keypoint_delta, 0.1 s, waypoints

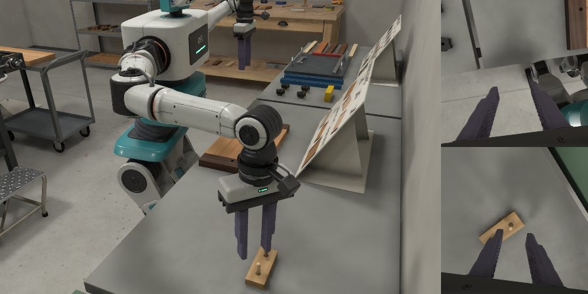R 57 517 542, 0 100 0, -93 0 -37, 39. L 91 423 1474, 0 100 0, -40 0 -92, 54. Base. Camera 602, -1 48 88, 100 2 0

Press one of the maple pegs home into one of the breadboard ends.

R503506500487500494512500504 L500500499 B500500500
